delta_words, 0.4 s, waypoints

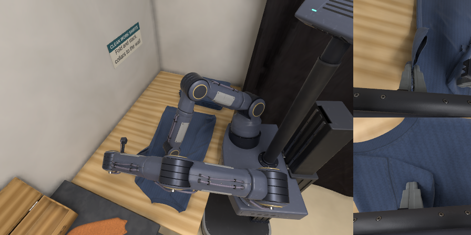R -80 957 429, -10 97 -24, -82 5 57, 0. L -250 845 490, 17 85 51, 97 -6 -22, 3. Base. Camera 980, -3 74 67, 100 5 0

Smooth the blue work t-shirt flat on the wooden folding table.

R right 1 up 23 away 2 ccw 4 tipleft 1 L right 1 tipaway 0 close 3 B500500501
